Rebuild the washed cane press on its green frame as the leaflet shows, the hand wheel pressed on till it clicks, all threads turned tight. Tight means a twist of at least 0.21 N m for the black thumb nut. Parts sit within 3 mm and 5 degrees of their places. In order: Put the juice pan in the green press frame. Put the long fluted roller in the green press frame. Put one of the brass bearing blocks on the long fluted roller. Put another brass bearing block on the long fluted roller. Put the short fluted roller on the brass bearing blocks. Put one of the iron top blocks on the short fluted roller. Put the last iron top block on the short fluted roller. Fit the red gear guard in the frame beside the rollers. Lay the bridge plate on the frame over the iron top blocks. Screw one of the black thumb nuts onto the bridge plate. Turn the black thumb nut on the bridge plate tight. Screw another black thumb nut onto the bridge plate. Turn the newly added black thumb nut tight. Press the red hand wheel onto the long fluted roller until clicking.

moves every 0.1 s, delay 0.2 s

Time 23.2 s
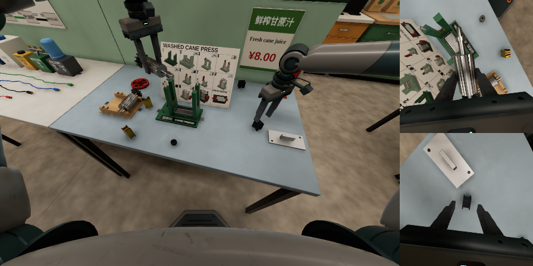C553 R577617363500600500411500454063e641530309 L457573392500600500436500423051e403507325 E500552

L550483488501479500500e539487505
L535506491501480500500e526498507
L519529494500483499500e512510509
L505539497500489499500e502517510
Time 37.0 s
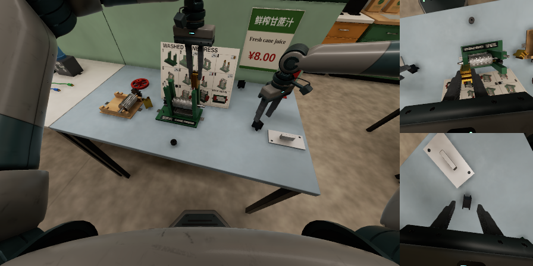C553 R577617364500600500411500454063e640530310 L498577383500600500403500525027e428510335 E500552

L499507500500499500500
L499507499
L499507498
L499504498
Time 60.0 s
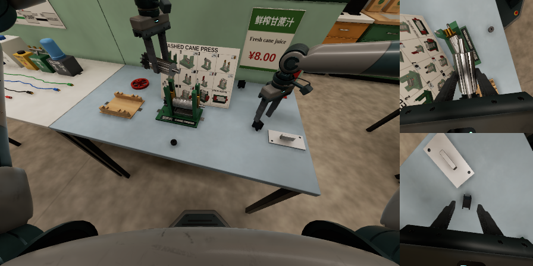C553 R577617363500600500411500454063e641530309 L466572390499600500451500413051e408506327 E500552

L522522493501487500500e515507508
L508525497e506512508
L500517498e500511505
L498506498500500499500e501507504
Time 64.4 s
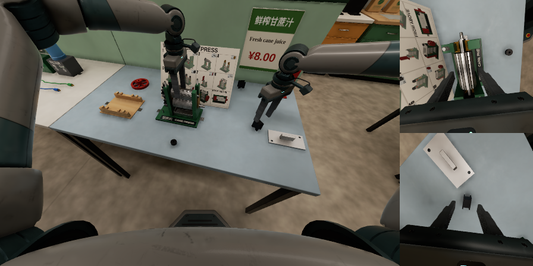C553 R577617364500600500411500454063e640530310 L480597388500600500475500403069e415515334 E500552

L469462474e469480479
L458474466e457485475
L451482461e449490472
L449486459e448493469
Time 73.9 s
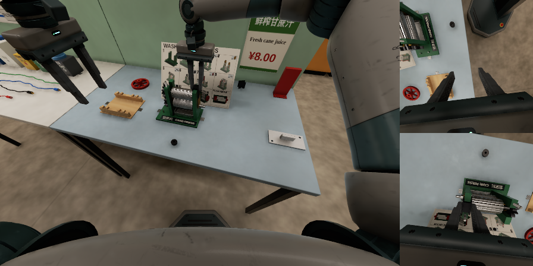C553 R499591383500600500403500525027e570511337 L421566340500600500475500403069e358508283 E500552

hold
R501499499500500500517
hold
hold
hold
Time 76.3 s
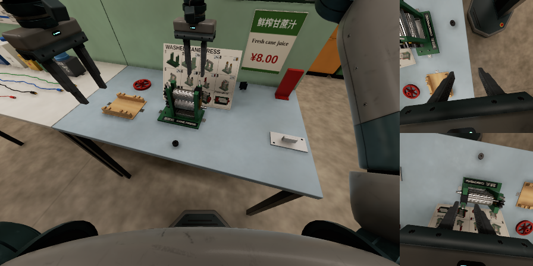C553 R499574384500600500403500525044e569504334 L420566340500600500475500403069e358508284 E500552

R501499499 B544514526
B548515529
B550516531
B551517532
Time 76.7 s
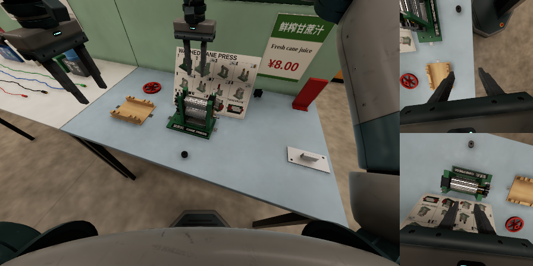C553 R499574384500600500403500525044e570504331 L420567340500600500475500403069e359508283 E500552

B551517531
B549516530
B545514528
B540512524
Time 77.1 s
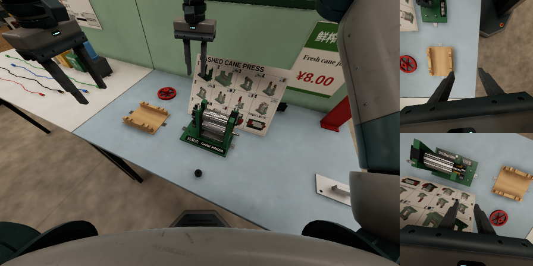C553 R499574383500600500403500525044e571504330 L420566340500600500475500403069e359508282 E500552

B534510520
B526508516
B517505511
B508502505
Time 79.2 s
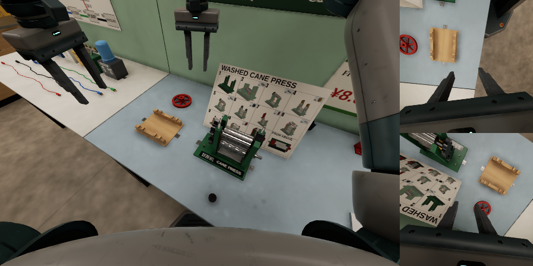C553 R502566383500600500402500517047e572501332 L421566340500600500475500403069e358508283 E500552

R567501490500484500500e559506488
R567503490500484500503e558509486
R567503490499484500500e556511484
R567503489499484500500e553512482
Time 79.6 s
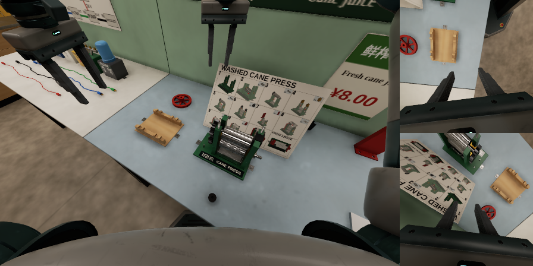C553 R523563380500600500400500497049e591500328 L421566340500600500475500403069e357508283 E500552

R568503489499484499500e551513481
R568503489500484499503e550515479
R567503490500485500500e548515477
R567504490500485500500e545516476
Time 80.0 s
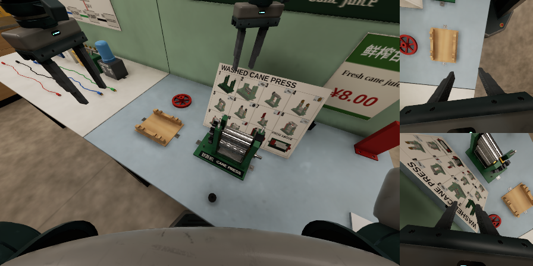C553 R546564377500600500403500477052e611503322 L420566340500600500475500403069e357508283 E500552

R567504489500484499500e542516475
R567503489500484499503e539516474
R567503489500484499500e537518474
R567503490500484500500e534517473
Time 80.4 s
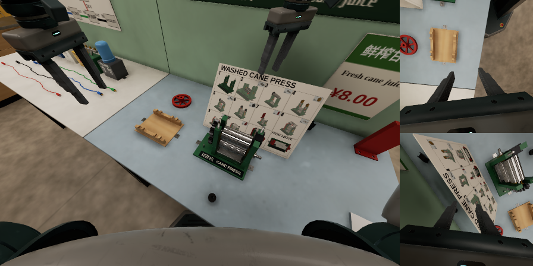C553 R569566374500600500409500459055e628509313 L420566340500600500475500403069e357508283 E500552

R567504490500484500500
R566503490500485499503
R566503490500485499500
R566504489500484499500e523514476
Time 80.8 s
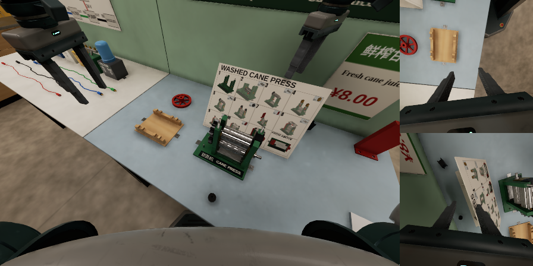C553 R593567371499600500418500442058e642514302 L420566340500600500475500403069e357508283 E500552

R566507489500483499500
R564512490500483499500
R560522490500482499500
R555532491500480499503
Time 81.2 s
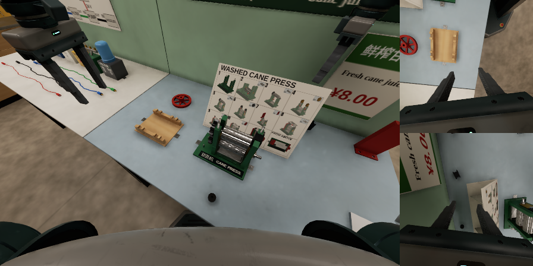C553 R616569368499600500431500427061e651521292 L420566340500600500475500403069e357508284 E500552

R544544493500480499500
R533553495500480499500e512524486
R521560496500482499500e509522490
R511563497500483500500e507522493
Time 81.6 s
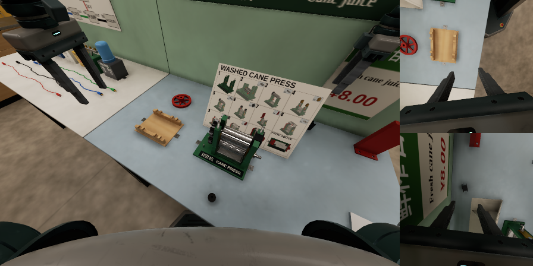C553 R635579366500600500450500414064e658529285 L420566340500600500475500403069e357508284 E500552

R504564498501485500500e505522497
R501563499501486500500e503520500
R500553499501488500500
R500539499500491500500
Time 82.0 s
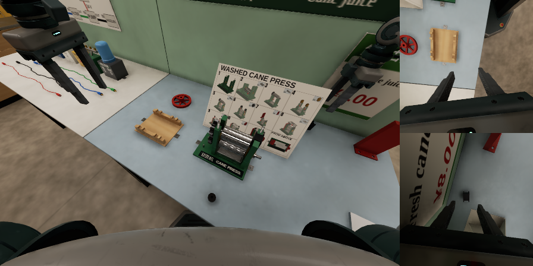C553 R641601365500600499469499405064e660537282 L420566340500600500475500403069e357508284 E500552

R499522499
R499509499
R499501499501499500500
hold
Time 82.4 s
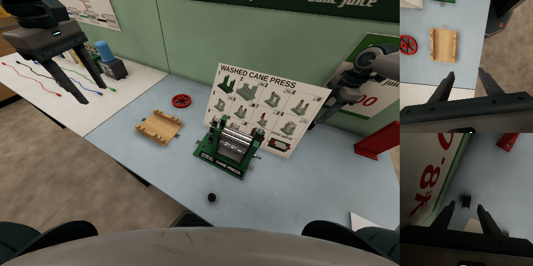C553 R641617365500600499481499402064e661542282 L420566340500600500475500403069e357508284 E500552

hold
R498509499
R498519499
R498525499
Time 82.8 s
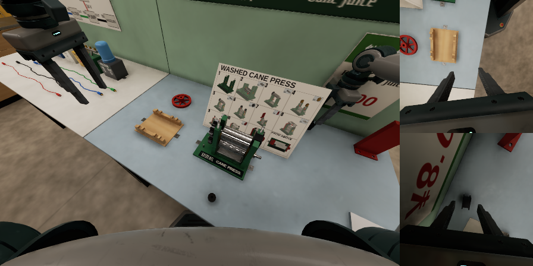C553 R641618365500600500482500402064e661542282 L420566340500600500475500403069e357508284 E500552

R499523500
R499515499
hold
hold
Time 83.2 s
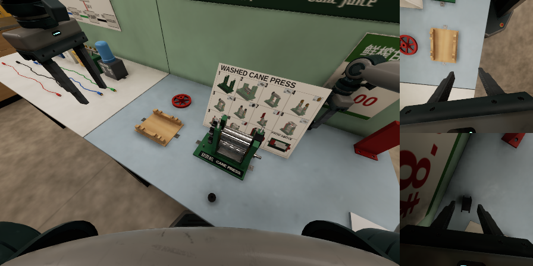C553 R641625365500600500482500402064e661545283 L420566340500600500475500403069e357508284 E500552

R500498499500500500460
R500498499500500500460
R499499499500500500460
R499499499500500500474
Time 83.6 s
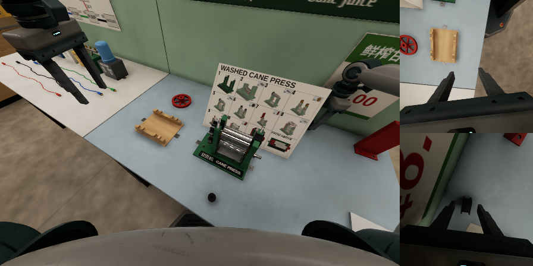C553 R641627365500600500482500402052e661545283 L420566340500600500475500403069e357508284 E500552

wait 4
R497499499
hold
hold
hold
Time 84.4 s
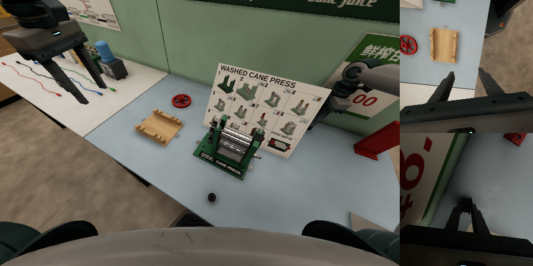C553 R641627365500600500482500402027e661545283 L420566340500600500475500403069e357508284 E500552

R499496499
R499483499501498500500
R499467499501496500500e500489498
R497449496501493500500e500483497
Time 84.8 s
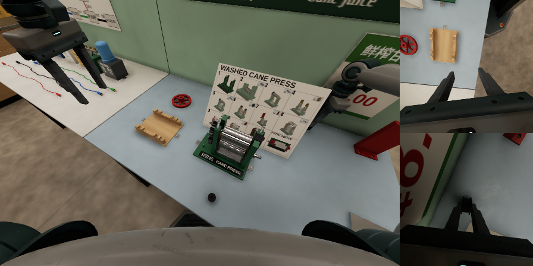C553 R640627365500600500482500402027e661545283 L420566340500600500475500403069e357508284 E500552

R493440491500490500500
R484444479500488500500
R475455466499487500500
R468468454499487500500
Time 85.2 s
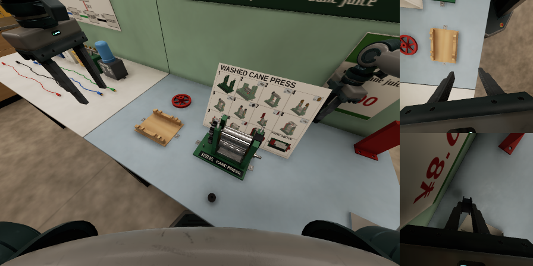C553 R639610363500600501491501400027e661541281 L420566340500600500475500403069e357508284 E500552

R464475449499486500500
R462479446500487500500
R462480446499487500500
R461481446499487501500e505499481
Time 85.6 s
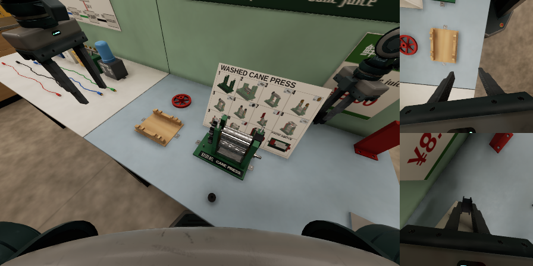C553 R628599348500600501507501400027e664539273 L420566340500600500475500403069e357508284 E500552

R461481446499486501500e504497483
R459481447499486501500
R457480449499486500500
R453479455499486500500
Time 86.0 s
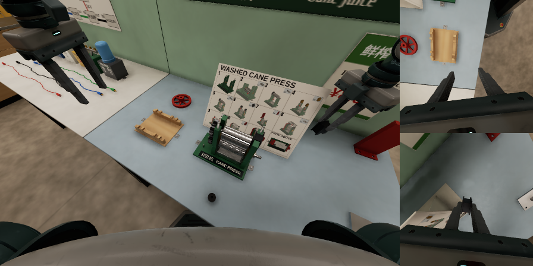C553 R615593330500600501523501403027e667540264 L420566340500600500475500403069e357508284 E500552

R448479460499485500500
R444478468499484501500
R440477475499484501500e482466538
R438477486499484501500e474458547
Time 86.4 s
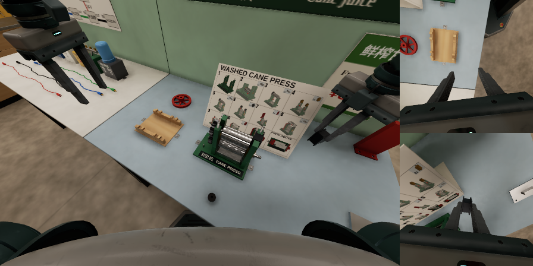C553 R599586315501600501539501408027e666537265 L420566340500600500475500403069e357508284 E500552

R436477494499484501500e465454554
R435478503499484501500e459454557
R435479510499485501500e454457557
R437480517499486501500e450462555
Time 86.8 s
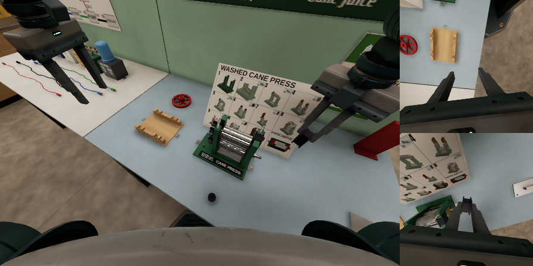C553 R578579311500600501556500417027e659523280 L420566340500600500475500403069e357508284 E500552

R438480521500486501500e447468552
R439481524500487501500e445473549
R439481524500487501500e444476545
R439481525500487501500e443480542
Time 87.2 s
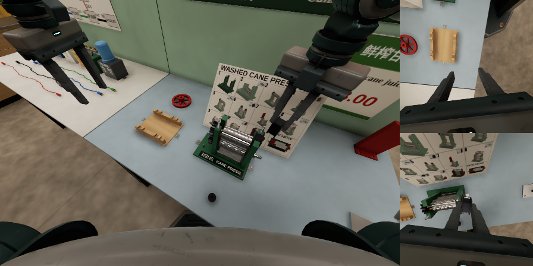C553 R557572317501600500570499428027e642509298 L420566340500600500475500403069e357508284 E500552

R439481525501487501500e442483538
R439482525501487501500e441486535
R442487523501487501500e444491531
R458508517500490501500e459503527
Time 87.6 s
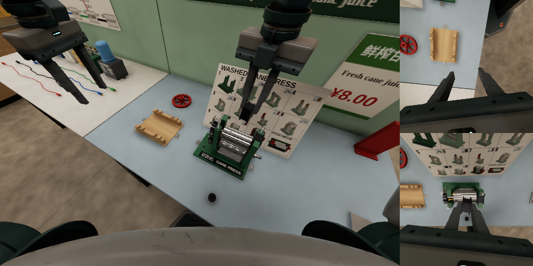C553 R536566326500600500580499440027e622501313 L420566340500600500475500403069e357508284 E500552

R476530510500493501500e477516522
R491541504e491522517
R498537500e497521513
R500523498e499513508
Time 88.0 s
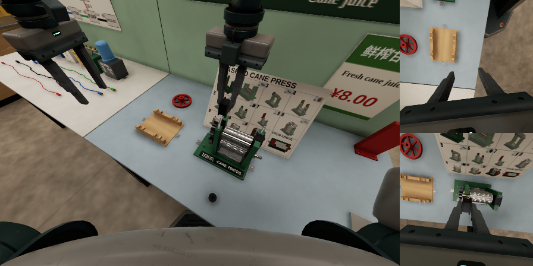C553 R523570331500600500587499450027e608500322 L421567340500600500475500403069e358508284 E500552

hold
hold
hold
hold
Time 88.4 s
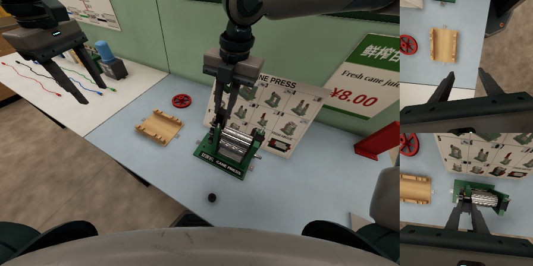C553 R522578331500600500587500451027e606505325 L420566340500600500475500403069e357508283 E500552

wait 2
R503498499
R503499499
R503499499
hold
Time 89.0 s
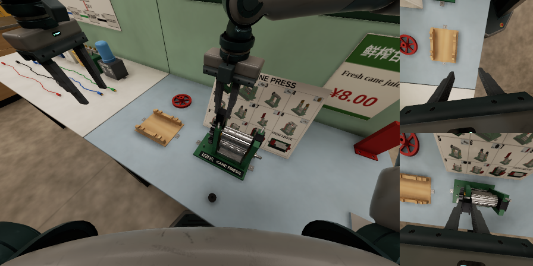C553 R522578331500600500587500450027e607506325 L420567340500600500475500403069e357508283 E500552

hold
R501498499
hold
R501499499
R502502500
R503506500501500499500
R503508500
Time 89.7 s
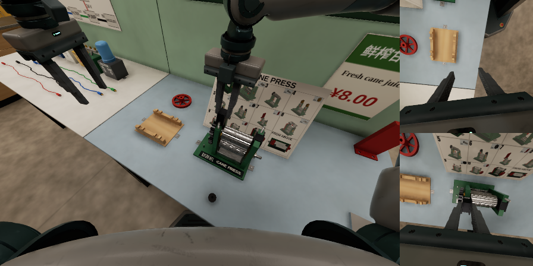C553 R522578331500600500587500450027e607506325 L420567340500600500475500403069e357508283 E500552

R502508499
R501507499
R501506499
hold
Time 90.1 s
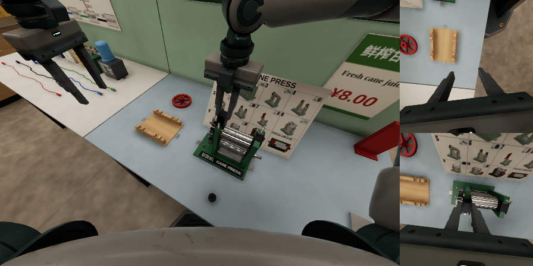C553 R523581332501600500587500451027e607507326 L420567340500600500475500403069e357508283 E500552

hold
hold
hold
R501510499
R501520499
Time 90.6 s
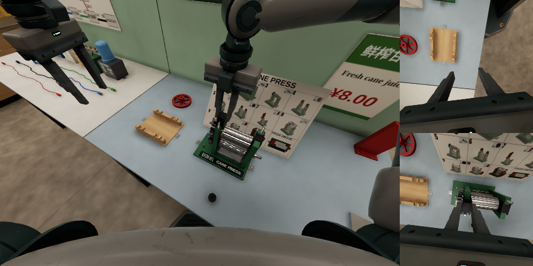C553 R523583332501600500587500451027e607508327 L420567340500600500475500403069e357508283 E500552

R501524499
R501519499e500511505
R501511499e499506503
Re501502501
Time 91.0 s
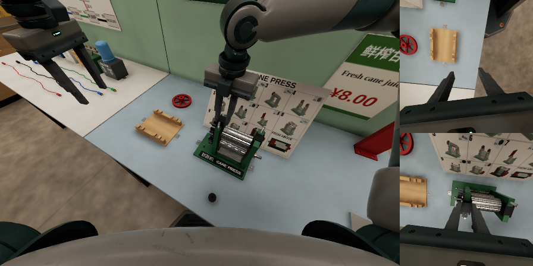C553 R523588332501600500587500450027e607512328 L420567340500600500475500403069e357508284 E500552

hold
R501499499
hold
R501500499500499500517
hold
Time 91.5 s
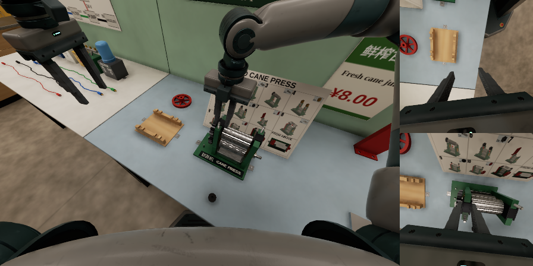C553 R523591332500600500587500451027e607513329 L420566340500600500475500403069e357508284 E500552

hold
hold
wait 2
R501486499500501500500
R501472499500503500505
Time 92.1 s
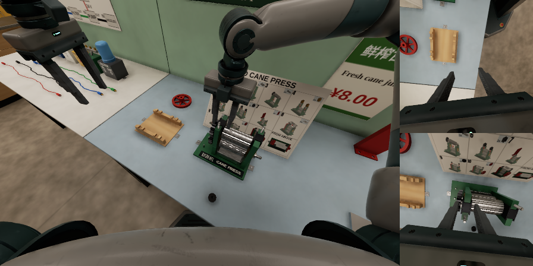C553 R523592332501600500587500451044e607513329 L420567340500600500475500403069e357508284 E500552

R503457499500509501500e502477487
R507453498500516500505e506472483
R517461498500521500500e516477479
R530474498500523500505e526487478
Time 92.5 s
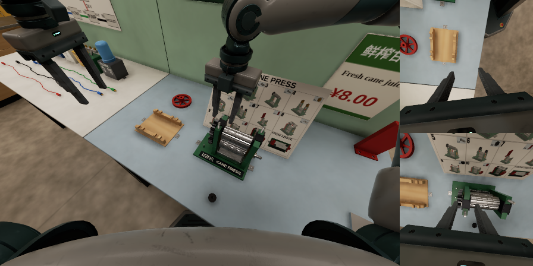C553 R523582332500600500584500446054e607509327 L420567340500600500475500403069e357508283 E500552

R542487499500523500500e538497475
R548494499500523500504e541503474
R551498499500524500500e542507473
R551500498500524500505e542509471
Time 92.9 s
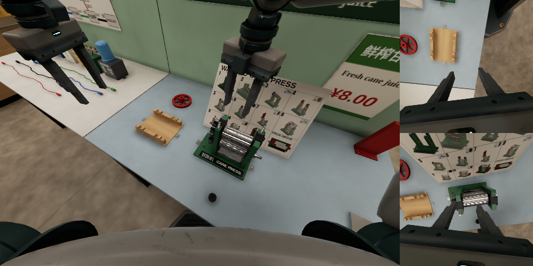C553 R534573332500600500566500425063e616502319 L421566340500600500475500403069e358508284 E500552

R551500498500524500500e541510469
R551500498500523499505
R551499499500523499500
R551499499500523499504
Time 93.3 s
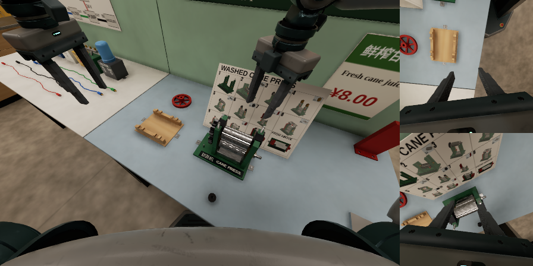C553 R551573332499600500542500409073e631505308 L420566340500600500475500403069e357508284 E500552

R551500498500524500500
R551500498500524500505e531515466
R551500498500524499500
R550499498500523499505
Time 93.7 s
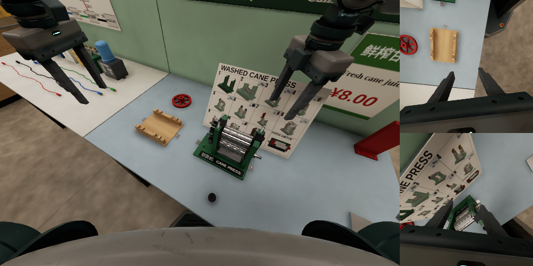C553 R569573332499600500514500401082e644510297 L420566340500600500475500403069e357508284 E500552

R550499499500523499500
R550499499500524500505
R551500498500524499500
R551500498500524499504e518519471
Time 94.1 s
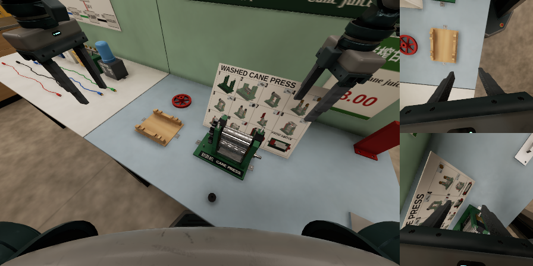C553 R586573332500600500486500401092e654517285 L420566340500600500475500403069e357508284 E500552

R550500499500523499500e515515472
R550499499500523499500
R550499498500523499500
R550499498500524499503
